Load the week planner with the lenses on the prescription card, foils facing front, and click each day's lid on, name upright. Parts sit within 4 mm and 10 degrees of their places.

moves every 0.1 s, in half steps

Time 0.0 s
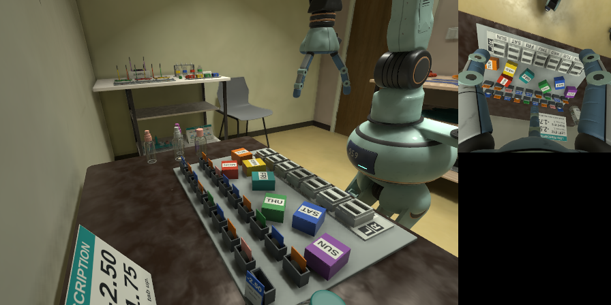C524 R558524413500600500518500402142t500418647i571541647m429541647e628423447

Rt500501500i499500500m501500500
R494502483t500512500i490494500m510494500
R487506455
R478512430t500510499i491495499m509495499
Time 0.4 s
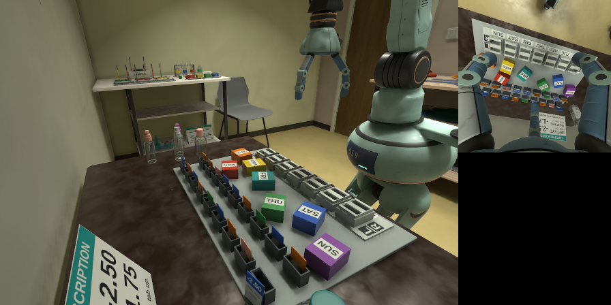C524 R556525407500600501518500402125t500429647i561535647m439535647e625424446

R472514413t500507499i491495499m509495499
R470516405t500506500i490495500m510495500
R471516403t500505500i490494500m510494500
R471514403t500506500i489494500m511494500
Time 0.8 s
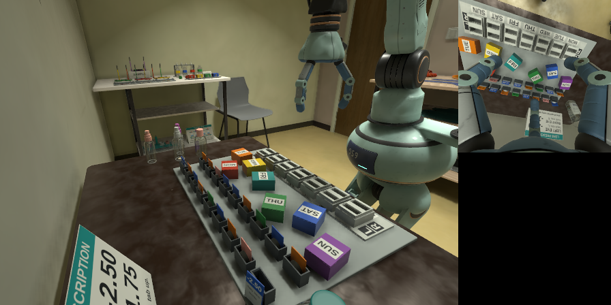C524 R550528386501600501518501402103t500437647i550529647m450529647e613428436

R471514403t500507500i490494500m510494500
R469516403498502501500t500508500i490494500m510494500
R469516403t500509500i490494500m510494500
R470516405t500509500i490494500m510494500
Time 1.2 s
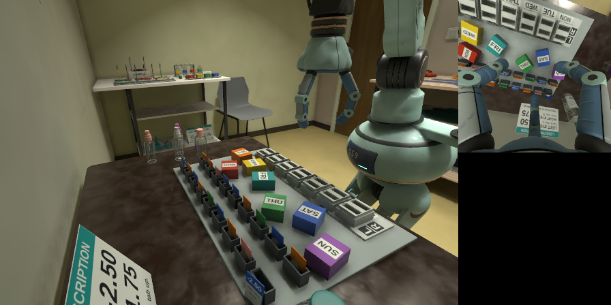C524 R544531367501600501517501402080t500446646i539523647m461523647e602436422

R470514405t500509500i490494500m510494500
R473514415t500511500i490494500m510494500
R479512432t500512500i489494500m511494500
R487506457t500512500i489494500m511494500
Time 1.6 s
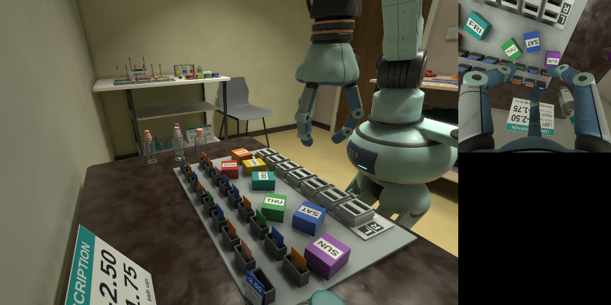C524 R538534348501600501517501401049t500461647i525515647m475515647e595446409

R495502482t500512500i490494500m510494500
Rt500512500i495497500m505497500
Rt500512500i497498500m503498500
Rt500503499i494496498m506496498
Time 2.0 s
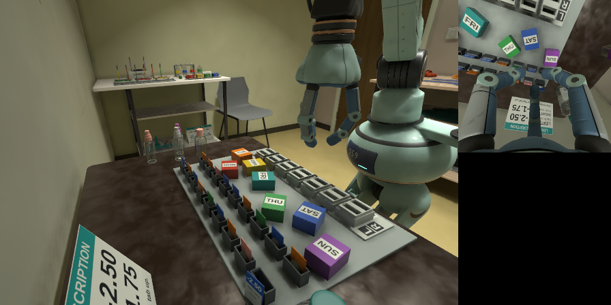C524 R538534347500600501517500402028t500476647i518510647m482510647e594447408

Rt500499500i499499500m501499500 B502501500
Rt500506498i494496497m506496497 B511504500
R497500499t500517494i483490490m517490490 B526510500
Rt500500501i502501501m498501501 B538514500
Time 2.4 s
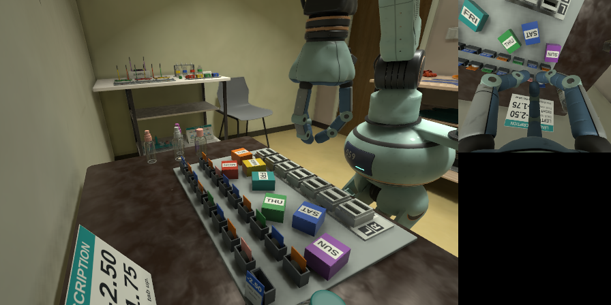C524 R532533343500600500517500402004t500486643i507503641m493503641e590447405

Rt500496503 B542516500
Rt500495503 B537514501
B524509501
hold
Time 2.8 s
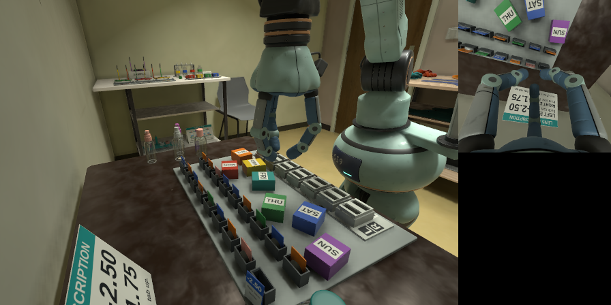C524 R518535334501600501517501402023t500480646i517509647m483509647e575447396

Ri501501500m499501500
hold
hold
hold
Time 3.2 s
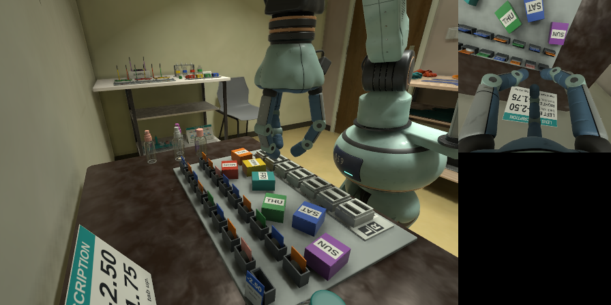C524 R520534335500600500517500402024t500480646i517510647m483510647e576447397

hold
hold
R494520487
R486542471
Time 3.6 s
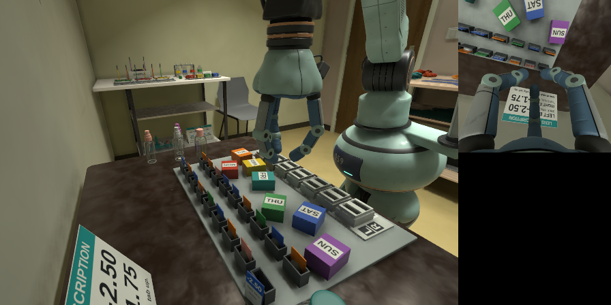C524 R519537333500600501517500402024t500480646i517510647m483510647e575448395

R479562459
R476570452
R475576450
R475576450
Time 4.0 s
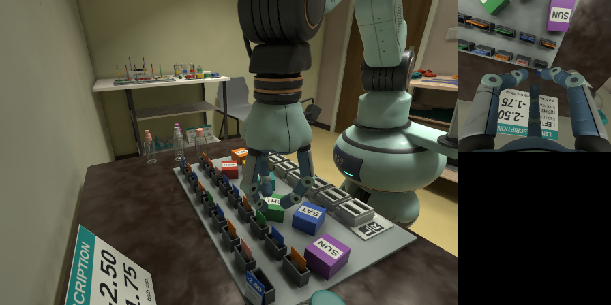C524 R514550324501600501517501402024t500480646i517510647m483510647e568461386

R475576450
R475574450
R478568455
R482556464
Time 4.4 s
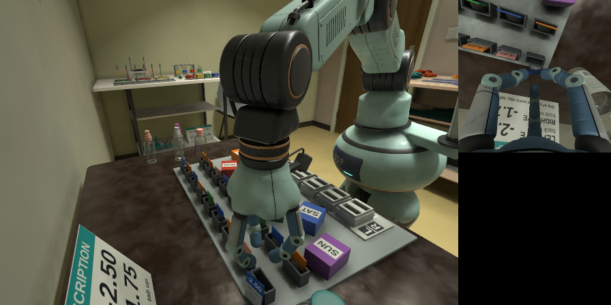C524 R509566314501600501517501402024t500480646i517510647m483510647e563480376

R489532479
R496510493
hold
hold
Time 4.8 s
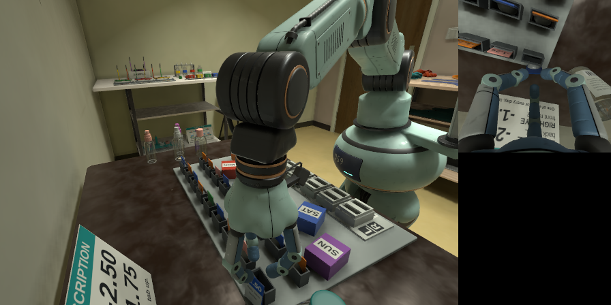C524 R508571311500600501517501402024t500480646i517510647m483510647e562486374

R498514501t500505500i496498500m504498500
R499528503499498503500
R499528503t500505500i496498500m504498500
R500518500t500505500i495497500m505497500
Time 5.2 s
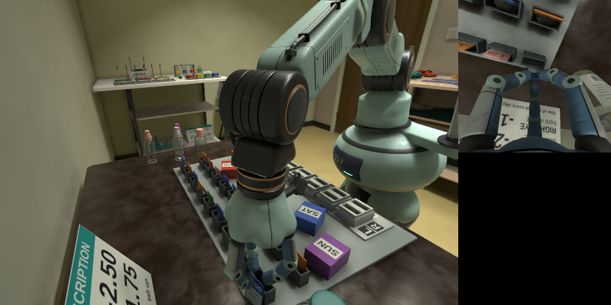C524 R507575311499600500518500402015t500486646i513508647m486508647e562486374

R500510500t500504500
Rt500505500i495497500m505497500
Rt500505500i495497500m505497500
Rt500505500i495497500m505497500
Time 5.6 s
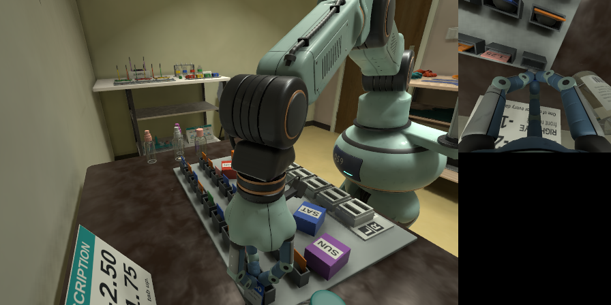C524 R507576311499600500518500402005t500490647i509505647m490505647e562487374

Rt500499500i494497499m501500499
Rt500503498i495498497m506496496
R500496500t500507496i491496494m511494493
R500468500500502500500t500511494i488494491m515492491
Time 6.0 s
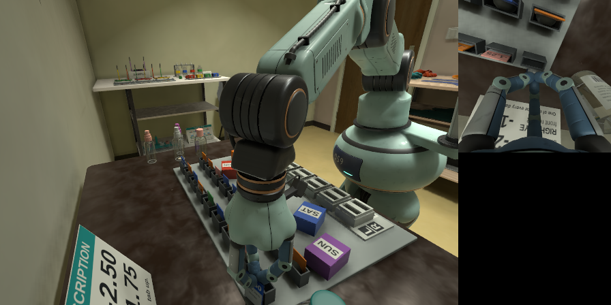C524 R507575311499600500518500402001t500492646i506503646m491505647e562487374

R503436501500506500500
R513428509500522500500
R522442518499540498500t500508496
R536460527499562498500m513492492
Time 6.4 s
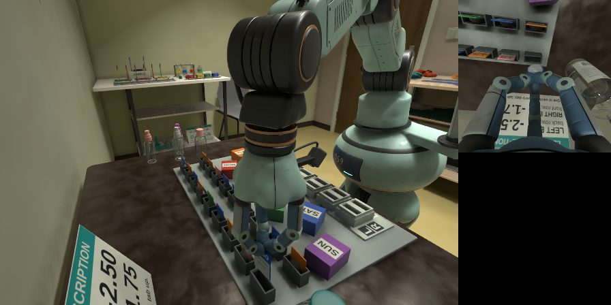C524 R511561314499600500495500400000t500493646i506503646m492505647e564476377

R547476535502580499500
R551488539502588499500
R554496540499590498500
R554500540499590498500
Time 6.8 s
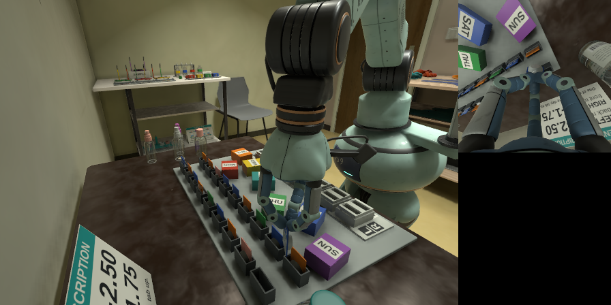C524 R522559323499600500435500424000t500492646i506503646m492505647e570461384

R554500540500594500500
R554500540500594500500
R554500540499592498500
R554500540499592498500
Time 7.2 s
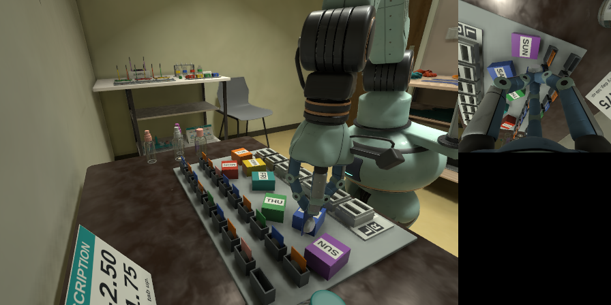C524 R534559332499600500401499485000t500492646i506503646m492505647e577451390

R554500540500592500500
R554500540502592499500
R554500540499592498500
R554500540499592498500
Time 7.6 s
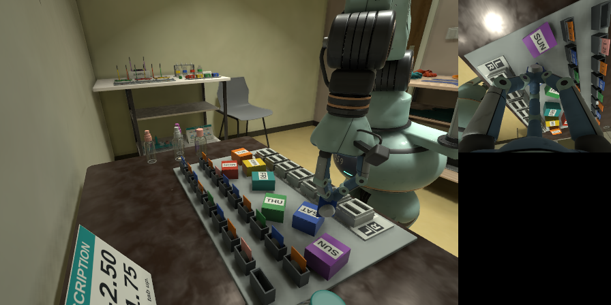C524 R546559341499600500415499552000t500492646i506503646m492505647e583443396

R554500540499592498500
R554500540500592500500
R554500540502592499500
R554500540501588497500
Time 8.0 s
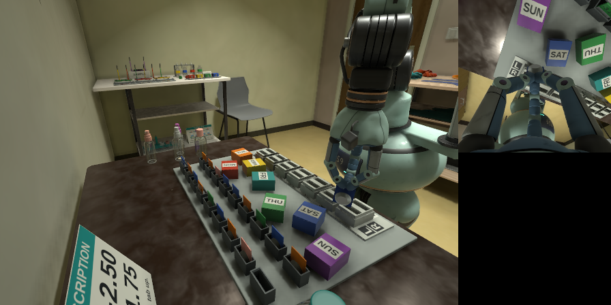C524 R558559350499600501468499595000t500492646i506503646m492505647e589437402

R552502537499582498500
R542510530500564500500i489495494
R531518522500546500500
R517514512500526500500
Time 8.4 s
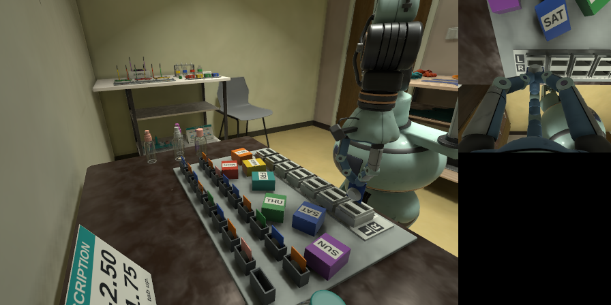C524 R566561356499600500509500600000t500492646i506503646m492505647e593433406

R504504504
Rm514491491
hold
R499502498
R499516498500496500500
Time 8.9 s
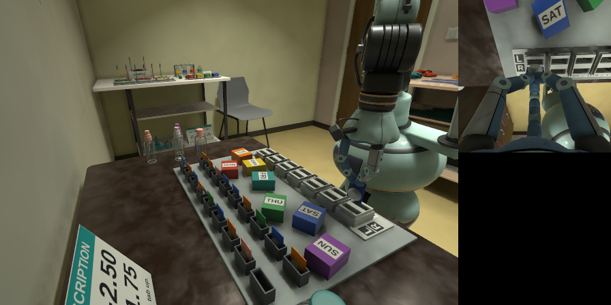C524 R566562356499600500512500599000t500492646i506503646m492505647e593433406

R499530498500494500500
R500534500
R500532500
R501536502
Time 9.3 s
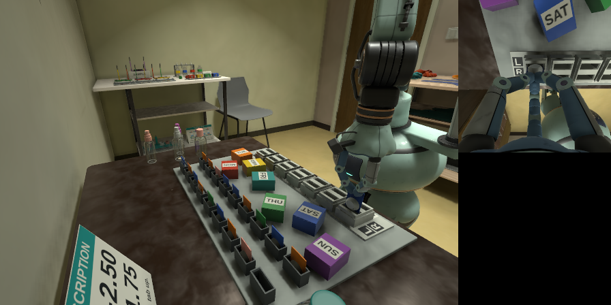C524 R566569356499600500510500600000t500492646i506503646m492505647e590436402

R503542501
R502528499
hold
hold
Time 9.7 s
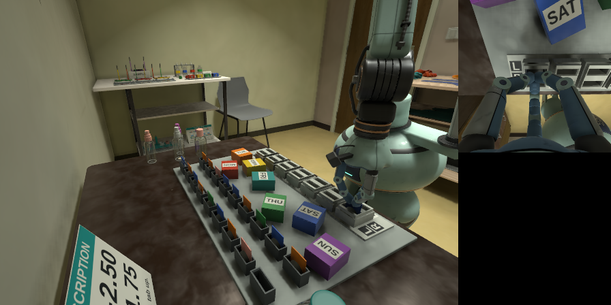C524 R567575356499600500510500600000t500492646i506503646m492505647e588439398

hold
hold
Rt500504498i494498497m507495496
R500502500t500499500i499500500m501500500
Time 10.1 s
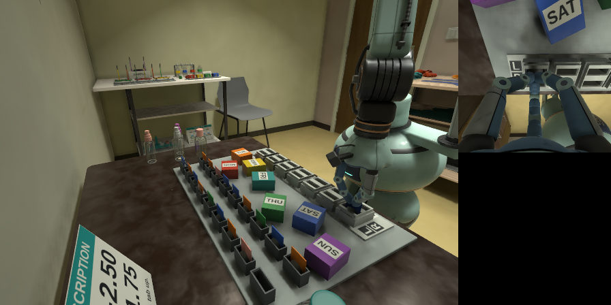C524 R567575356499600500510500600000t500492646i506503646m492505647e588439398

R500500500t500498500i502501500m498501500
R500494500t500496500i504502500m497502500
R500488500t500490500i510506500m492505499
R497482499502496499500t500490500i510507500m492505499
